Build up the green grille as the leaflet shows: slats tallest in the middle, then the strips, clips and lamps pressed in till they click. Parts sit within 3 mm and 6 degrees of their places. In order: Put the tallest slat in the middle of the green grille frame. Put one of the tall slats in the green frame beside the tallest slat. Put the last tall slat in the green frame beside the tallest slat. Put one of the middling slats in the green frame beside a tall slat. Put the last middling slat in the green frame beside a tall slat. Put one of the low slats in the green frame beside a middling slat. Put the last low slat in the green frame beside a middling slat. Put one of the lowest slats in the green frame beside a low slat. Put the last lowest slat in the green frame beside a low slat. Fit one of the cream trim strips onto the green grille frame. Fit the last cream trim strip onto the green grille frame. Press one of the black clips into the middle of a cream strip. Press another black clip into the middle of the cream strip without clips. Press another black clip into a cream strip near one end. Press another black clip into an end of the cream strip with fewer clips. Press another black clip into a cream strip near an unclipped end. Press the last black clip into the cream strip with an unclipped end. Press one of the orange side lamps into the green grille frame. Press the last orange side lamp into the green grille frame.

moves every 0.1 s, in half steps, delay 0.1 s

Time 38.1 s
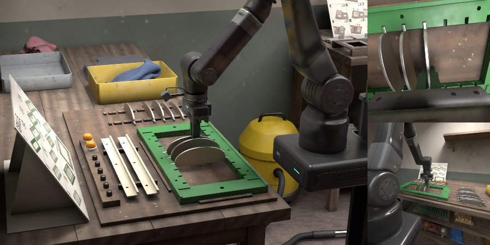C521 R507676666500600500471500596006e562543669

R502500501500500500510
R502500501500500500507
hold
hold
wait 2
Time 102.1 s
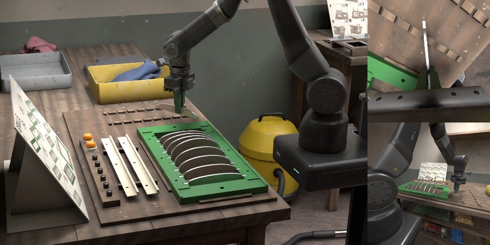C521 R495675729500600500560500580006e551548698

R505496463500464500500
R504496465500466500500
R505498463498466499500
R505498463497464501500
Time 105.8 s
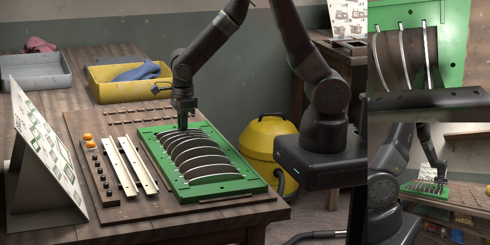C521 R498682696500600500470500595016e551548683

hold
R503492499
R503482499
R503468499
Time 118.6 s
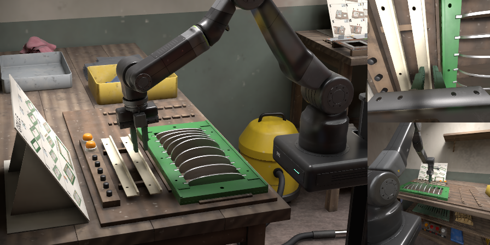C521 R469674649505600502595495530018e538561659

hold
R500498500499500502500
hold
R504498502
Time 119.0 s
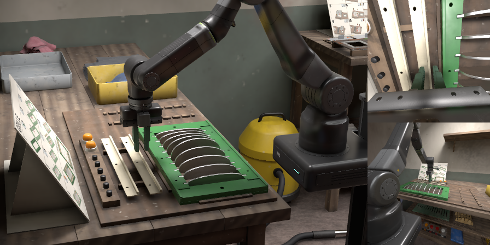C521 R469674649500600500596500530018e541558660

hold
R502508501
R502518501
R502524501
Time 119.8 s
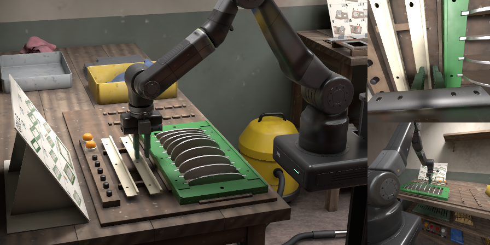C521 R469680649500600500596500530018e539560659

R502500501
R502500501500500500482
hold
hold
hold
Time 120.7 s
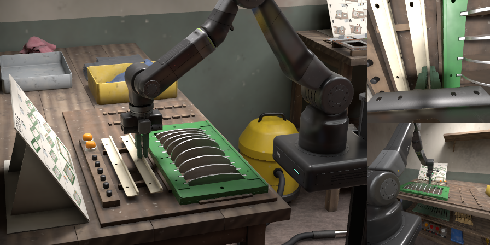C521 R469679649500600500596500530007e539560659

R521468507
R537476511
R550486515
R554494516
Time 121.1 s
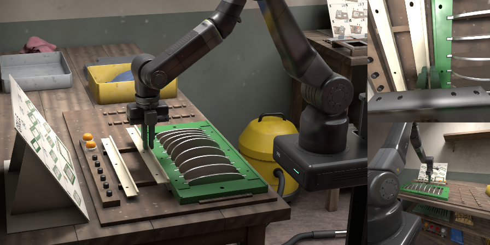C521 R473673651500600500596500530007e544555661

R552500516
R543508512
R531512509
R517508505
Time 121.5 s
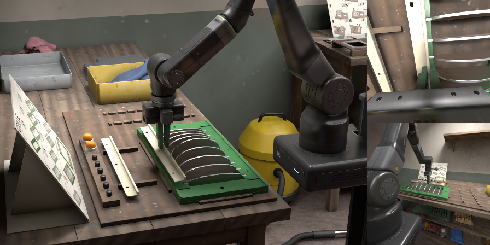C521 R485674654500600500596500530007e550551663

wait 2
R502498501
R502500501
R502506501
R502512501
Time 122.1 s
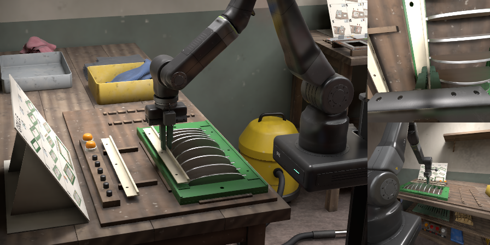C521 R486675654500600500596500530007e551551663

R502514501
R502512501
hold
hold
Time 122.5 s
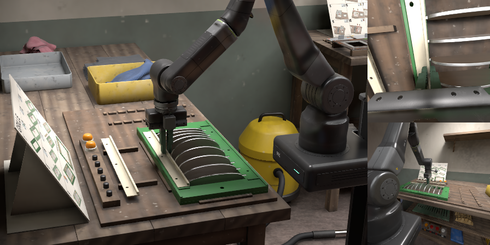C521 R486679654500600500596500530007e549552662

R502500501500500500512
hold
hold
hold
hold
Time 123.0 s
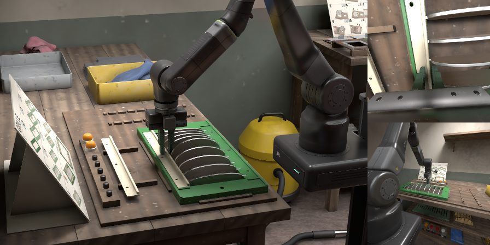C521 R486679654500600500596500530019e549552662

hold
R503496499
R502488501
R500478500
R496470498
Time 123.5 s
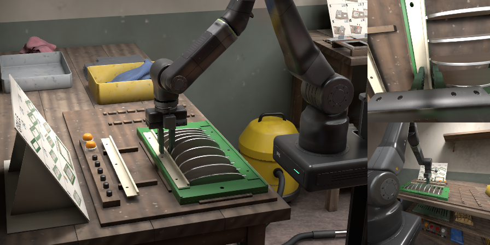C521 R486677654500600500596500530019e549552662

R490470498
R465476491
R437480484
R420492479
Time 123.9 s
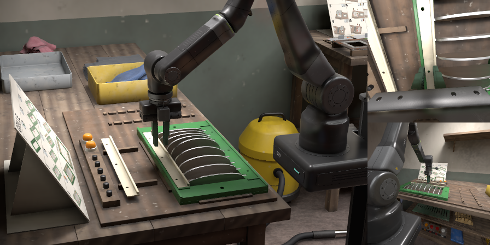C521 R480671653500600500596500530019e550551663

R412500476
R412506476
R420510479
R445512487
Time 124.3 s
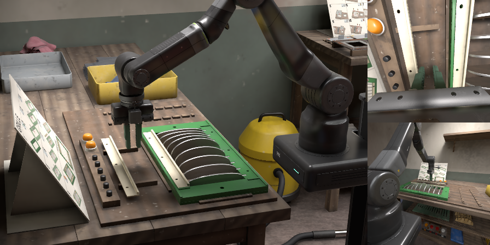C521 R461672647500600500596499530019e539560659

R470512494
R488506497
R498502499
hold
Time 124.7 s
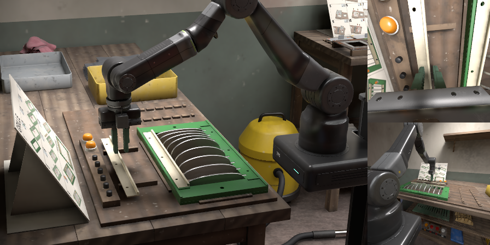C521 R454674646500600500596500530019e532567658

hold
R502508501
R503518499
R503524499
R502522501
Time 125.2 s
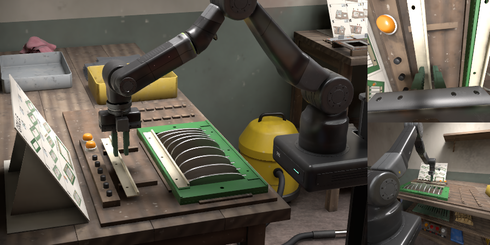C521 R454677646500600500596500530019e532568657

R502516501
R502508501
hold
hold
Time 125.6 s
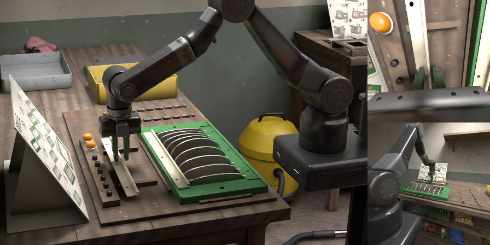C521 R454680646500600500596500530019e530569657

R502498501500502500482
hold
hold
hold
hold
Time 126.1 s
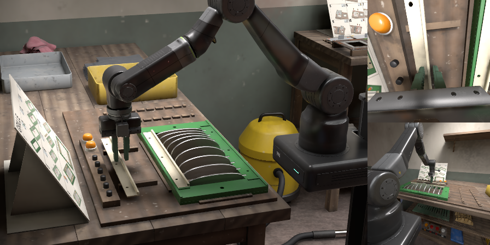C521 R454680646500600500596500529015e530569657

hold
R502492501
R502482501
R502466501
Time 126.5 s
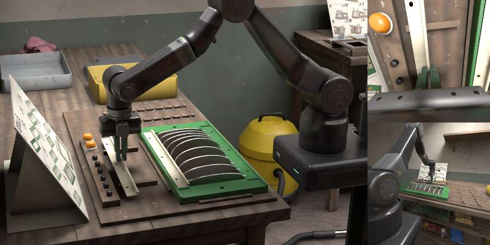C521 R454680646500600500596500529007e530569657

R502454501
R510446502500496500500
R526444505500488500500
R551450508498480499500
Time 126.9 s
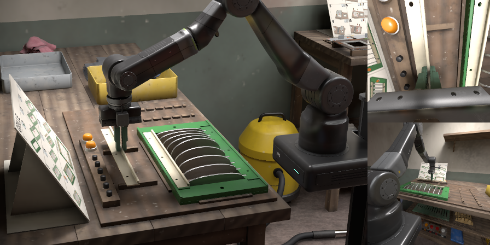C521 R455671646500600500595500530007e534565658

R575464512498472499500
R591478515500466500500
R598488515500462500500
R600494516500462500500
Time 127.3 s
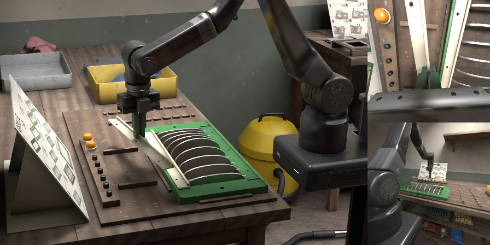C521 R470663648500600500587500549007e547553661

R599496518500464500500
R591498517500468500500
R577498513501474498500
R551498508501460498500
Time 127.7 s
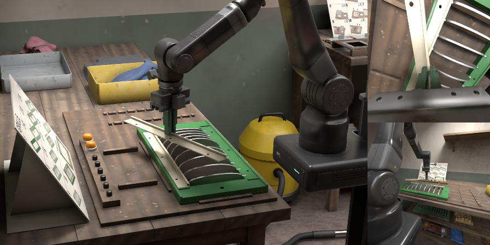C521 R491663652499600500570501572007e562544665

R522498505498432499500
R506498502498414499500
R502498501500408500500
R500498500500408500500
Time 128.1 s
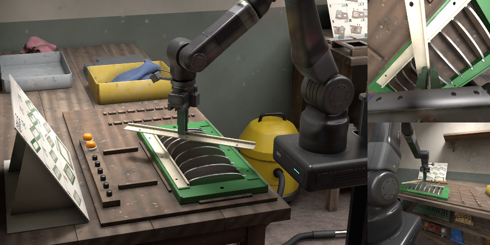C521 R498663653500600499529501596007e566542667

R500498500500410500500
R502498501500410500500
R502498501500408500500
R502498501500408500500
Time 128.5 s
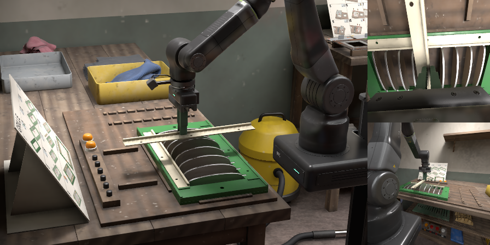C521 R498663653500600499459501591007e566542666

R502498501500408500500
R502496501500408500500
R502496501500408500500
R514498502500426500500
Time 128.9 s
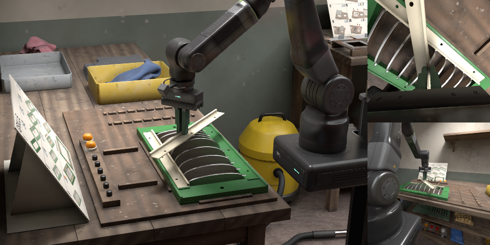C521 R498663653501600500409501541007e565542666

R537498505502454501500
R560498508502470501500
R572496509500470500500
R579498509498468499500
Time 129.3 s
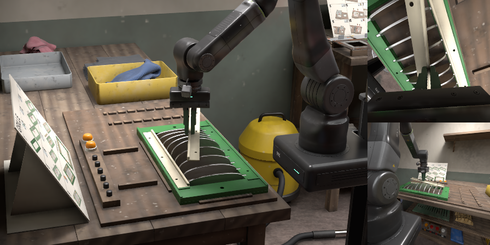C521 R505663654500600501400500500007e571540668

R580498510500468500500
R577502509500472500500
R567512507500480500500
R548528505501490498500
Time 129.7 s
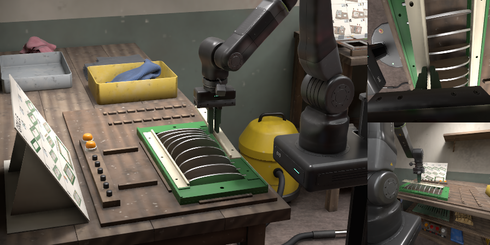C521 R522663656500600500403500476007e583536671

R526546505
R510550502
R504538502
R502522501
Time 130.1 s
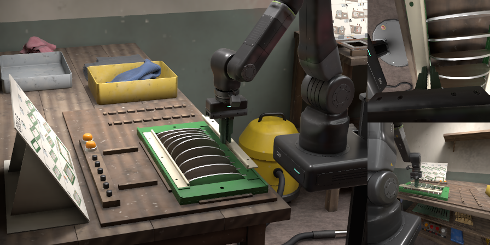C521 R529672656501600500404501471007e580537669

R502508501
hold
hold
hold
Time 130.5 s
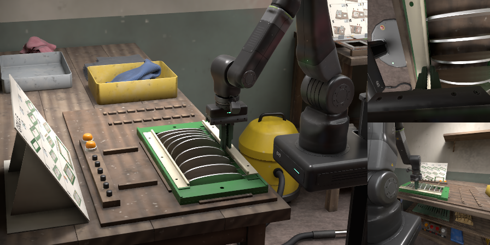C521 R529675656501600500404501471007e577538667

R499506502499498502500
R499514502
R499514502
R499510502
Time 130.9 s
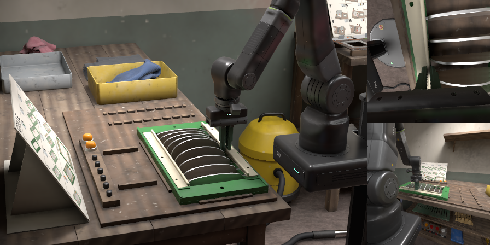C521 R529677657500600500404500471007e575539666

R502506501
hold
hold
hold
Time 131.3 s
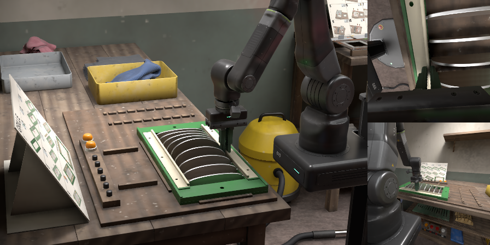C521 R529679657500600500404500471007e574539665

hold
R499498502
R499500502
hold
hold
R501500503500500500512
hold
R500500500
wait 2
R502500501
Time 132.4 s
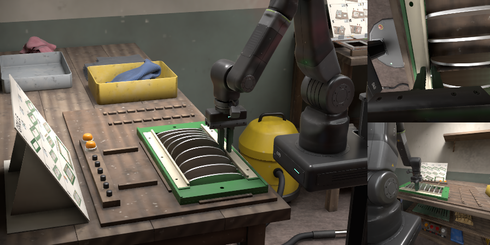C521 R529679657500600500404500471019e573540665

R502494501
R502482501
R502468501
R500458500
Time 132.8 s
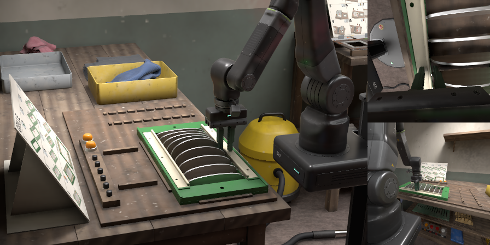C521 R529677657500600500404500471019e575539666

R496454500500500500509
R488458497
R472468490500508500500
R450480481500522500500
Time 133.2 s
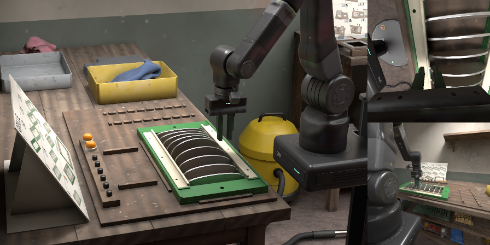C521 R528668656500600500404500471019e583536671

R432490476500532500500
R428496474500536500500
R428498474500536500500
R428500474499536502500
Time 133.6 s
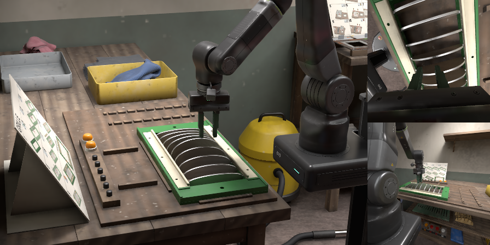C521 R514665651500600500400500492028e575539668

R428500474499536502500
R430502475500536500500
R430502475500536500500
R430502475499536502500
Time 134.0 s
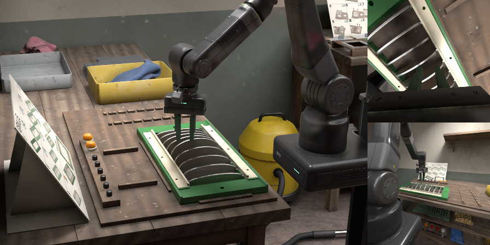C521 R500665646500600500401500517028e564544662

R430500475499536502500
R428500474500536500500
R428502474500536500500
R430502475499536502500
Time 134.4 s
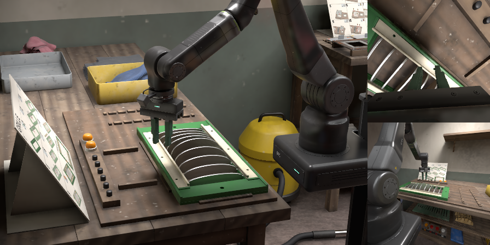C521 R482666640500600500412500547028e553551658

R432500476499536502500
R430500475500536500500
R428502474500536500500
R430504475499536502500
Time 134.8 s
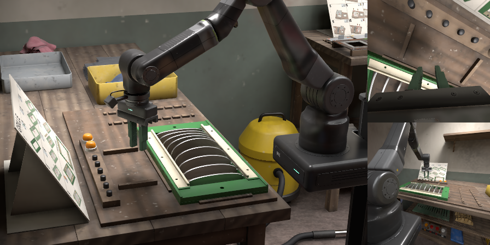C521 R468666634500600500426500567028e542559653

R432506476499536502500
R430508475500536500500
R438512478500534500500
R451520483499530502500
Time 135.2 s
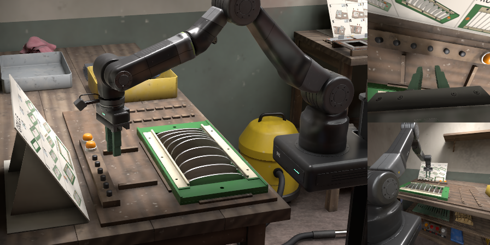C521 R452667628500600500448500585028e531571649

R470524489499524502500
R489528495499518502500
R500522500499512502500
R502510501
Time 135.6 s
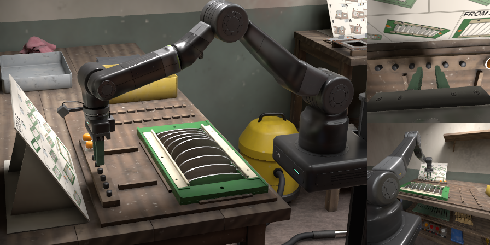C521 R442673625500600500468500595028e525580647

hold
hold
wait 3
R504496502
hold
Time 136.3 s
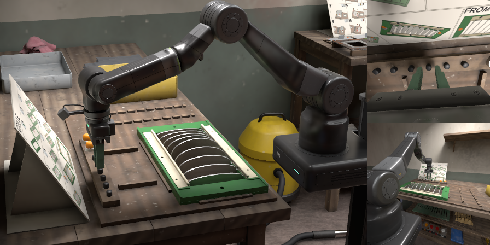C521 R442675625500600500470500596028e525580646

hold
hold
R502508501
R502516501
R502520501
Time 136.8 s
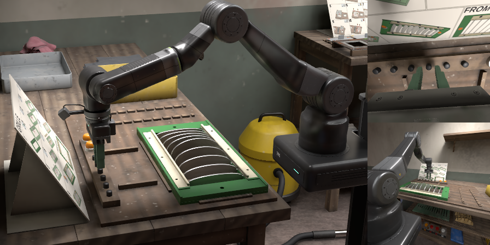C521 R442675625500600500470500596028e525580646

R502520501
R502514501
R501508503
hold
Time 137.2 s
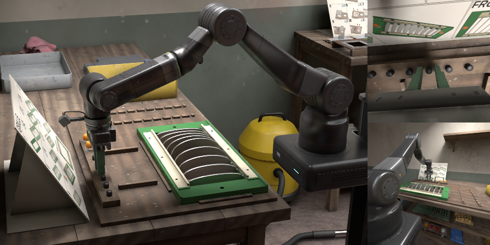C521 R442680625500600500470500595028e524582646

hold
R502498501500500500473
hold
hold
hold
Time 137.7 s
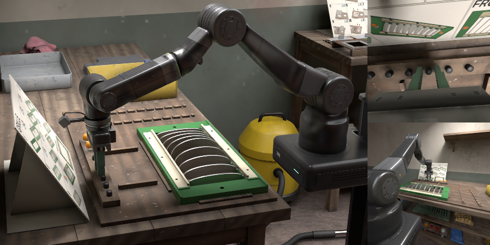C521 R442680625500600500470500596028e524582646

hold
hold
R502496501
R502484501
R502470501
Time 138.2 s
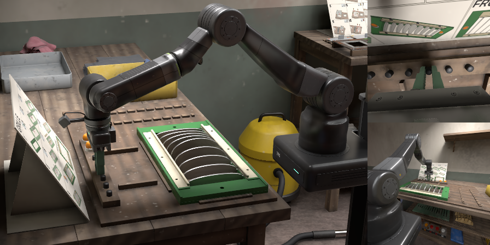C521 R442680625500600500470500596013e524582646

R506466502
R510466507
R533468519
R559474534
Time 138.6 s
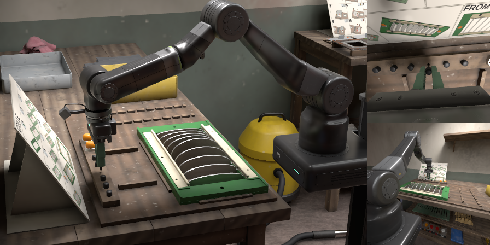C521 R443673625500600500470500595014e526579647

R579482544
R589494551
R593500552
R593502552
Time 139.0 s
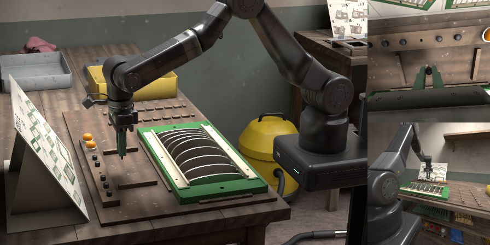C521 R459670634499600500470500596014e537564653

R589504551
R581506545
R559506534
R538506523
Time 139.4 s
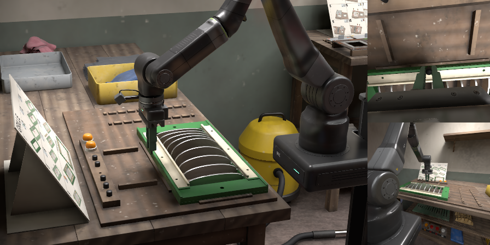C521 R478671645499600500470500595013e548553659

R519504510
hold
hold
hold
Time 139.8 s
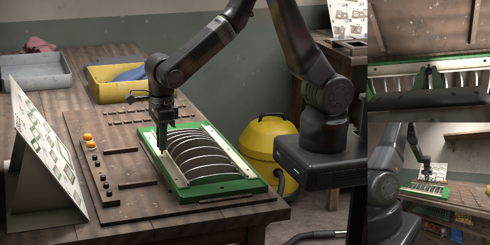C521 R483672648500600500470500596013e551551660

R502508501
R502518501
R502522501
R502522501
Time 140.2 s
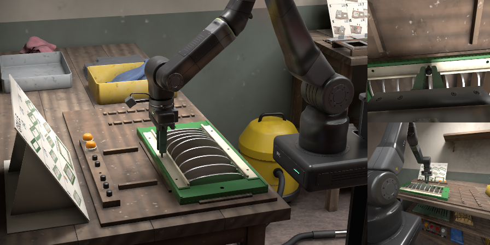C521 R483675648500600500470500595013e550552660

R502520501
R502518501
R502514501
R502516501
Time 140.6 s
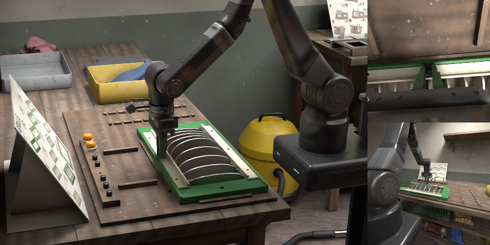C521 R483679648500600500470500595013e547554659

R502518501
R502516501
R504504502
R504494502
